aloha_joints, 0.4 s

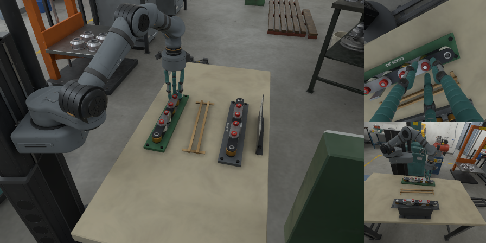R joints 27 -84 49 72 -19 69 35, 446 316 928, 0 0 -100, -6 100 0, 35. Torso joints 774. Base. Camera 489 -710 1581, -1 78 -62, 100 0 -1
[0.466, -1.469, 0.858, 1.252, -0.331, 1.212, 0.603, 0.28, 0.774, 0.000, 0.000, 0.000]

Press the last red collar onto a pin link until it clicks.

[0.471, -1.473, 0.860, 1.255, -0.329, 1.205, 0.605, 0.62, 0.774, 0.000, 0.000, 0.000]
